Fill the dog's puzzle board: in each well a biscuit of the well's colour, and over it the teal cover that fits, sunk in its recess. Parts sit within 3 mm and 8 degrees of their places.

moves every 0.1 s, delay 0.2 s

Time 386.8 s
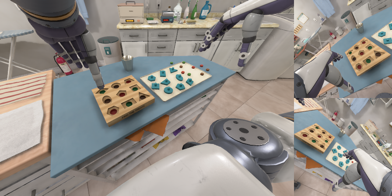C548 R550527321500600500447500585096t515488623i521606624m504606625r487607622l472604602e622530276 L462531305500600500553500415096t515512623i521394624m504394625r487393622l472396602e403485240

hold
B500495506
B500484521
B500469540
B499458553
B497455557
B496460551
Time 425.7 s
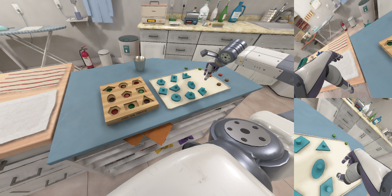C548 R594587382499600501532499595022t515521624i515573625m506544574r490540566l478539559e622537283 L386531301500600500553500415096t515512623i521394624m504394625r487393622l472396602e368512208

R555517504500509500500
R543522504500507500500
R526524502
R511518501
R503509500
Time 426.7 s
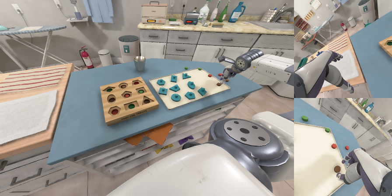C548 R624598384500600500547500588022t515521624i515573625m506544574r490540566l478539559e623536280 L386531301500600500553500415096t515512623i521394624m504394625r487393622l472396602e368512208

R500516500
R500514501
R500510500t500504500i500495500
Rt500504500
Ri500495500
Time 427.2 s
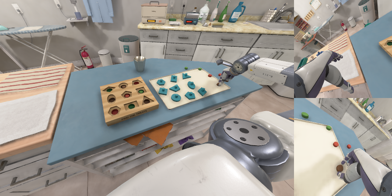C548 R624603384500600500547500588016t515525624i515569625m506544574r490540566l478539559e623537281 L386531301500600500553500415096t515512623i521394624m504394625r487393622l472396602e368512208

Rt500499500i500499500
Rt500504499i500495499m500500499r500500499
Rt501509497i501491497m500500497r500500497l501500497
Rt501510497i501491497
R500495500t501510498i501490498m500500497r500500497
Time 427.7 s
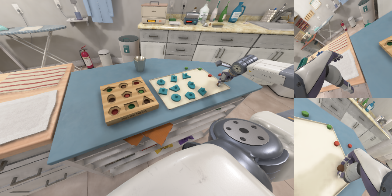C548 R624604384500600500547500588012t515527624i515565626m506544574r490540566l478539559e622537282 L386531301500600500553500415096t515512623i521394624m504394625r487393622l472396602e368512208

R500487500i501491498m500500497r500500497l501500498
R495475498m500500497l501500498e501499494
R485465494m500500497r500500497l500500498e502500490
R470463490500499500500m500500497r500500497l500500498
R457470485
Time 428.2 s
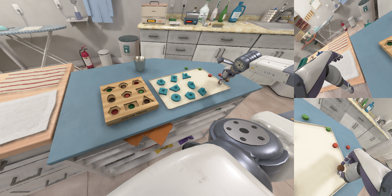C548 R623598383500600500547500588011t515528624i515564625m507544569r490540561l479539555e623536280 L386531301500600500553500415096t515512623i521394624m504394625r487393622l472396602e368512207

R449482482500499499500m500500497r500501497l500501498
R445491481
R444496481501499500500m500500497e499500503
R444499481m500501498r500501499l500501499e499505508
R444500481
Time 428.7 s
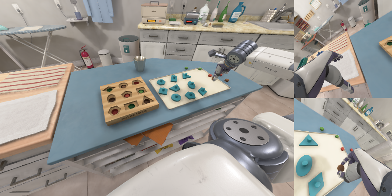C548 R600587376501600501546499589011t515528624i515564625m507544565r490541557l479540552e623534277 L386531301500600500553500415096t515512623i521394624m504394625r487393622l472396602e368512208

R444501481500499500500
R444500481r499501499l500501499
R444500481
R444500481500499500500
R445501481
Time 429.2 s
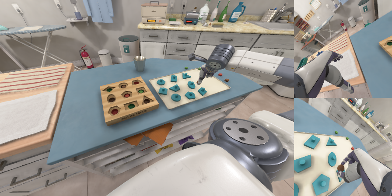C548 R573586366501600502545498589011t515528624i515564625m507545563r490542556l478542551e622536284 L386531301500600500553500415096t515512623i521394624m504394625r487393622l472396602e368512208

R444501481
R444501481500499500500
R443500481
R444500481
R451501483e458521551
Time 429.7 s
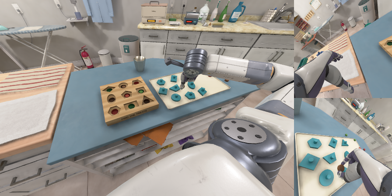C548 R545587357502600503543497590011t515528624i515564625m507545563r490542556l478542551e614544305 L386531301500600500553500415096t515512623i521394624m504394625r487393622l472396602e368512208

R463501487500499500500e467501535
R474499491e477485522 Le500498499
R479500492e480483517 Le501499499
R480500492e480483517 Le501501499
R474501491e473480519
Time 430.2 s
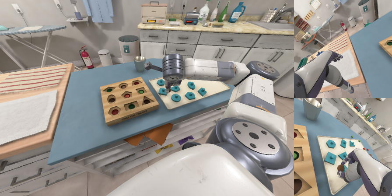C548 R525587350502600503543496590011t515528624i515564625m507545563r490542556l478542551e597551326 L386532301500600500553500415096t515512623i521394624m504394625r487393622l472396602e368512207

R461502487500499500500t500510497i502490497m500500499r500501500e457474526
R450504483e442472531
R446507481e433469528
R453512483500500500500e438471519
R468514489e454477509
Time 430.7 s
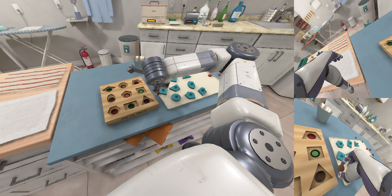C548 R507588344502600504542496591011t515528624i516564625m507545562r490543556l478542551e579540338 L386531301500600500553500415096t515512623i521394624m504394625r487393622l472396602e369512207

R483513494500500500500e474486504
R495508498e490494501
hold
hold
hold
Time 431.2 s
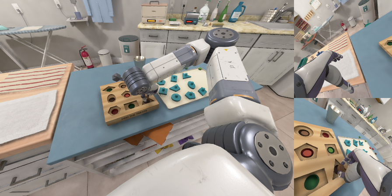C548 R496593340502600504542495591011t514528624i516564625m507545562r490543556l478542551e560530344 L386531301500600500553500415096t515512623i521394624m504394625r487393622l472396602e369512207

R499503499
R500505499t501507498i500493498e499497500
R500506499t500502500i500498500e497493499
R500504500t500499500i500501500e496491498
Rt500497500i501503500
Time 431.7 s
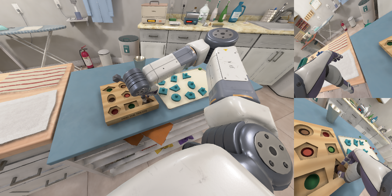C548 R496594340502600504542496591011t514528624i515564625m507545562r490543556l478542551e560530344 L386531301500600500553500415096t515512623i521394624m504394625r487393622l472396602e369512207

Rt500496500i500504500
R500497500
R500494500i500503500m500499503r500499502l500499502e500490497
Rt501499500i500502500m500499506r500497504l500499503
R500497500t501499500r500498506l501498506
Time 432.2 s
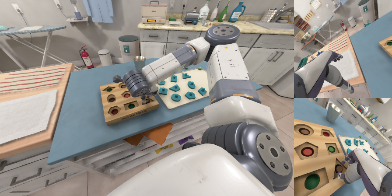C548 R496595340502600504542496591018t514524624i515569626m507545562r490543556l478542551e559528343 L386531301500600500553500415096t515512623i521394624m504394625r487393622l472396602e369512207

Rm499500506r500499504l501499504
Rm499500506
Rm500500505r500500502l500500502
R500496500m500500502r500500502
R500487500i499500500m500500502r500500502e501485495
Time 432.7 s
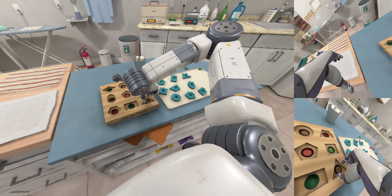C548 R496594340502600504542496591019t515523624i516571626m506543572r490541562l478540556e559525342 L386531301500600500553500415096t515512623i521394624m504394625r487393622l472396602e369512207

R510483504t500498500i499502500r500500502l500500502e516482490
R529485511r500500502e540492485
R546491518500501500500
R555495521l501499501
R557499522500501500500
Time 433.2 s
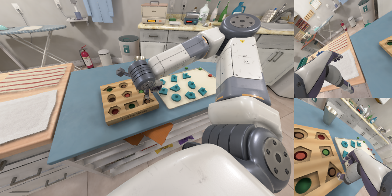C548 R503588343502600504542496591021t515522624i515572626m506543574r490540565l478540559e566521339 L386531301500600500553500415096t515512623i521394624m504394625r487393622l472396602e369512208

R556500521500501500500
R554500521500501500500
R554500521500501500500
R555500522500502500500
R556500521
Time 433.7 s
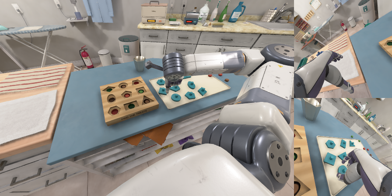C548 R530587353501600503543497590022t515521624i515573626m506543574r490540566l479539560e598536324 L386531301500600500553500415096t515512623i521394624m504394625r487393622l472396602e369512207

R556500522500501500500
R555500521500501500500e521542459
R555500521e514536464
R554500521500501499500e509530470
R556500522500501499500e507523473
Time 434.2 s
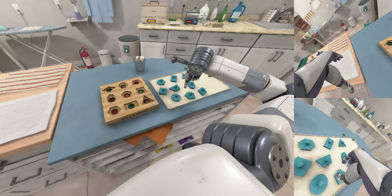C548 R557587363500600502545498589022t515521624i515573626m506543574r490540566l479539560e615558302 L386531301500600500553500415096t515512623i521394624m504394625r487393622l472396602e369512207

R555500522500501500500e505518477
R555501521500501500500e503514482
R554500521500501500500e502510487
R554500521500502500500e501507492
R555500521e501503494
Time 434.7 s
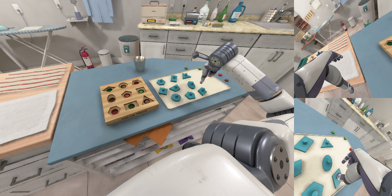C548 R584587374500600501547499588022t515521624i515573626m506543574r490540566l479539560e619569289 L386531301500600500553500415096t515512623i521394624m504394625r487393622l472396602e369512207

R554499521e500500499
R554499521500501499500e500497502
R555500522e499496506
R554501522500501500500e499493508
R554502522500501500500e498492512
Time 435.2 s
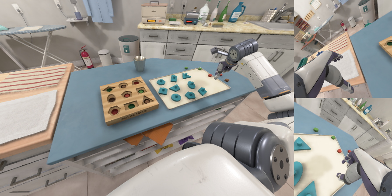C548 R611587384500600500549500587022t515521624i515573626m506543574r490540566l479539560e619571287 L386531301500600500553500415096t515512623i521394624m504394625r487393622l472396602e369512207

R554505522e497491514
R552511521500502499500e497488515
R548519519e497488515
R536523515e497492511
R521523510
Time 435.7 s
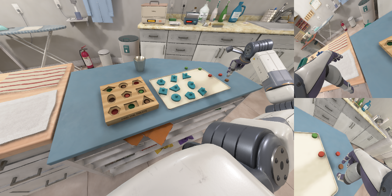C548 R638591394500600499550501586022t515521624i515573626m506543574r490540566l479539560e618566293 L386531301500600500553500415096t515512623i521394624m504394625r487393622l472396602e369512207

R508517505
hold
hold
hold
hold
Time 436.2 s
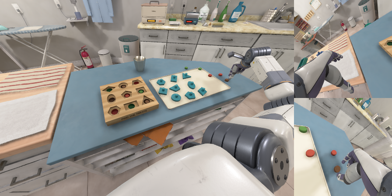C548 R646599397500600500551500586022t515521624i515573626m506543574r490540566l479539560e617564296 L386531301500600500553500415096t515512623i521394624m504394625r487393622l472396602e369512207

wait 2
R500507500
R499513500t500504501i500494500
R500517500
R500515501t500505500i500494500
R501510500t500506500i500494500
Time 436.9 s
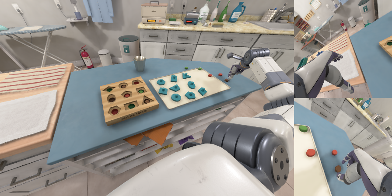C548 R646601397501600500551500586021t515522624i515572626m506543574r490540566l479539560e618564296 L386531301500600500553500415096t515512623i521394624m504394625r487393622l472396602e369512207

R500504500t500506500i500494500
Rt500505500i501493500
Rt501504498i501495498l500500499
Rt501508497i502491497m500500497r500500498l500500498
Rt501511496i501490496r500500497l501500497
